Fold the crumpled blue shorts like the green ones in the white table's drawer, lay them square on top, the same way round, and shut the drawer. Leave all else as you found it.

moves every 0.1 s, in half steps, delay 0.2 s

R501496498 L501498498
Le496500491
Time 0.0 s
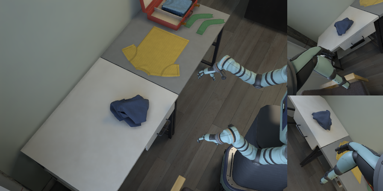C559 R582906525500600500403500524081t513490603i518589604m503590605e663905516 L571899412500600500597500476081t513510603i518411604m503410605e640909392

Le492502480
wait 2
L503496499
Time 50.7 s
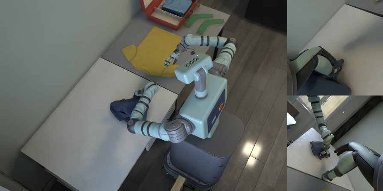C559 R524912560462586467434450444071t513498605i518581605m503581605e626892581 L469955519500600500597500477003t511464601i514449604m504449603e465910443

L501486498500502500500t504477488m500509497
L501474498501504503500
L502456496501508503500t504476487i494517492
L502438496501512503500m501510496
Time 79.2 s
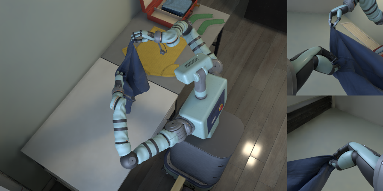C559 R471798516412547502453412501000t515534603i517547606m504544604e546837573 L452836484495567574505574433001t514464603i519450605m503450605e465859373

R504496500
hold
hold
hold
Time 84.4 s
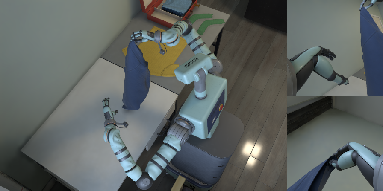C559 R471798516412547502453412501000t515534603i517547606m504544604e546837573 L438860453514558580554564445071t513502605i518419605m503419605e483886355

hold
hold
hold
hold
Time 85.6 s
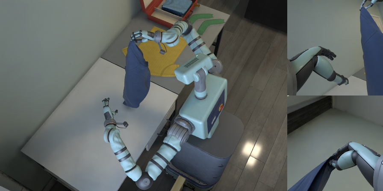C559 R471798516412547502453412501000t515534603i517547606m504544604e546837573 L438860453514558580554564445071t513502605i518419605m503419605e483886355

hold
hold
hold
hold
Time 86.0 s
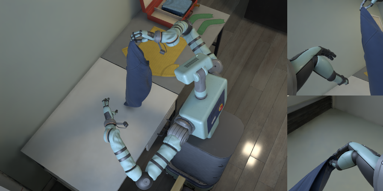C559 R471798516412547502453412501000t515534603i517547606m504544604e546837573 L438860453514558580554564445071t513502605i518419605m503419605e483886355

hold
hold
hold
hold
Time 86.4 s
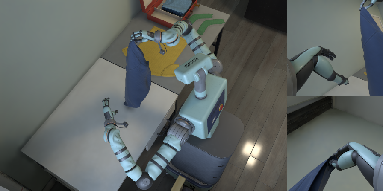C559 R471798516412547502453412501000t515534603i517547606m504544604e546837573 L438860453514558580554564445071t513502605i518419605m503419605e483886355

hold
hold
hold
hold
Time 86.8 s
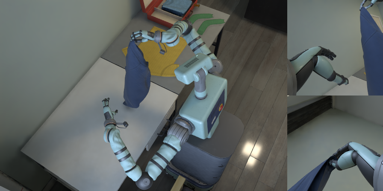C559 R471798516412547502453412501000t515534603i517547606m504544604e546837573 L438860453514558580554564445071t513502605i518419605m503419605e483886355

hold
hold
hold
hold
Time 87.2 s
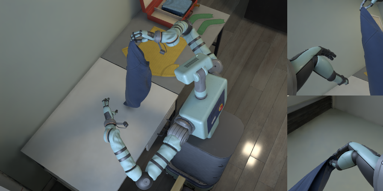C559 R471798516412547502453412501000t515534603i517547606m504544604e546837573 L438860453514558580554564445071t513502605i518419605m503419605e483886355

hold
hold
hold
hold
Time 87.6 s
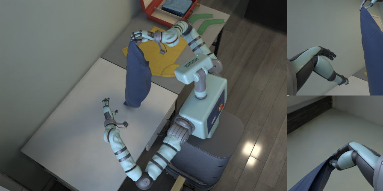C559 R471798516412547502453412501000t515534603i517547606m504544604e546837573 L438860453514558580554564445071t513502605i518419605m503419605e483886355

hold
hold
hold
R502496501504502497500
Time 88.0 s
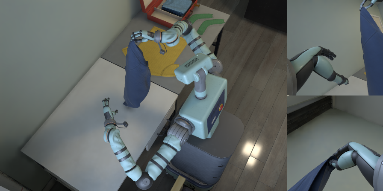C559 R471798516412547502453412501000t515534603i517547606m504544604e546837573 L438860453514558580554564445071t513502605i518419605m503419605e483886355

R499494502507504495500
R494494503510506490500
R491494504512506486500
R491494504515506485500
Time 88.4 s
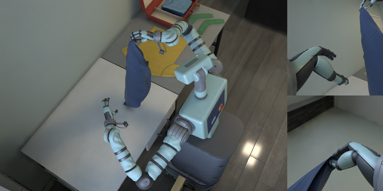C559 R470798516414551507449414498000t515534603i517547606m504544604e546835571 L438860453514558580554564444071t513502605i518419605m503419605e483886355

R491494504515508485500
R493494505515508485500
R491494504515508485500
R491494504515508485500
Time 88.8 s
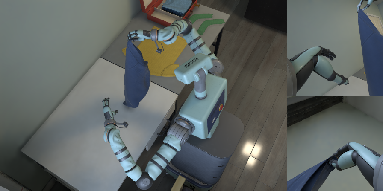C559 R467798518422560518439421492000t515534603i517547606m504544604e545830567 L438860453514558580554564445071t513502605i518419605m503419605e483886355

R491494504515506485500
R491494504515506485500
R491494504515508485500
R491496504515508485500
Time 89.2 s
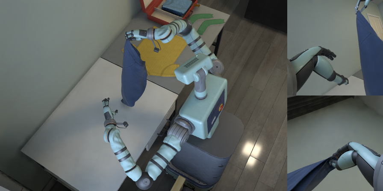C559 R464797519430566529429431487000t515534604i517547606m504544604e544825562 L438860453514558580554564445071t513502605i518419605m503419605e483886355

R489496503515508485500
R489494503515508485500
R491494504515508485500
R491496504515506485500
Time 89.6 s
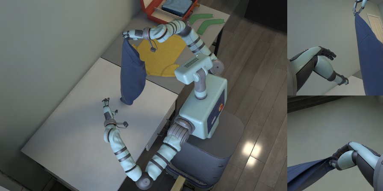C559 R461797520441570541420441485000t515534604i517547606m504544604e541821556 L438860453514558580554564445071t513502605i518419605m503419605e483886355

R491496504515506485500
R491496504515508485500
R489496503514508487500
R489494503514508487500
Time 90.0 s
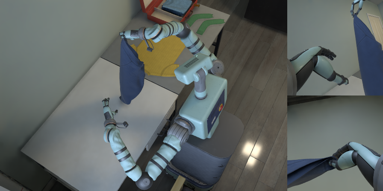C559 R458797522452571551413454483000t515534604i517546606m504544604e539818549 L438860453514558580554564444071t513502605i518419605m503419605e483886355

R490496506515508485500i498476488
R491496504515506485500t502530483
R489496503515506485500
R489496503516508486500t502531483m500493496
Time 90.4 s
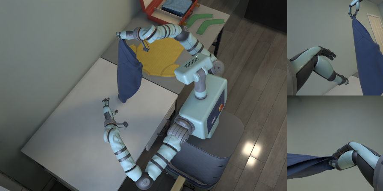C559 R455797523463570561407466484000t515533604i518546606m504543604e536816541 L438860453514558580554564445071t513502605i518419605m503419605e483886355

R491498504516508486500m500493496
R491496504515508485500
R490496506515506485500i497476488
R492496502513506489500m500494497
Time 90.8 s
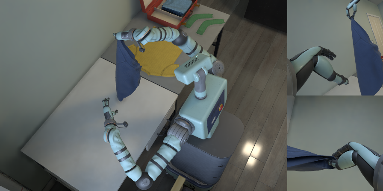C559 R452797524475566571403479486000t516534604i519546606m504541603e534815531 L438860453514558580554564444071t513502605i518419605m503419605e483886355

R496498503508504493500i497476487
R502496501504502497500t502532482i497476487
hold
hold
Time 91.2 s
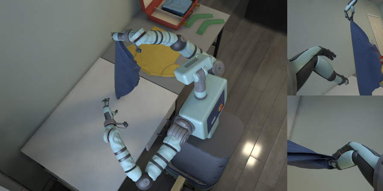C559 R450797525482563576402486488000t515533604i518545606m503540602e532815523 L438860453514558580554564445071t513502605i518419605m503419605e483886355

hold
hold
hold
R506498501
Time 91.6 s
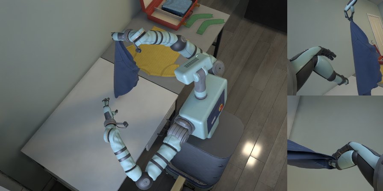C559 R450797525482562576402486488000t516533604i518545606m503540602e532815523 L438860453514558580554564444071t513502605i518419605m503419605e483886355

R508500502
hold
hold
hold
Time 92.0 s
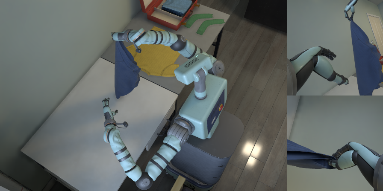C559 R450797525482562576402486488000t516533604i518545606m503540602e532815524 L438860453514558580554564445071t513502605i518419605m503419605e483886355

R505496498
hold
hold
hold
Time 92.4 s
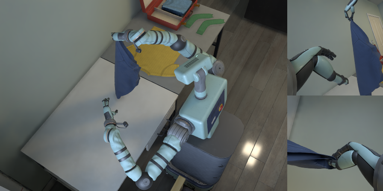C559 R450797525482562576402486488000t516533604i518545606m503540602e532815524 L438860453514558580554564445071t513502605i518419605m503419605e483886355

hold
hold
hold
hold
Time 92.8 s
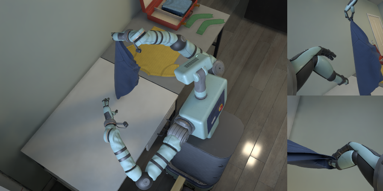C559 R450797525482563576402486488000t516533604i518545606m503540602e532815524 L438860453514558580554564444071t513502605i518419605m503419605e483886355

hold
hold
hold
hold
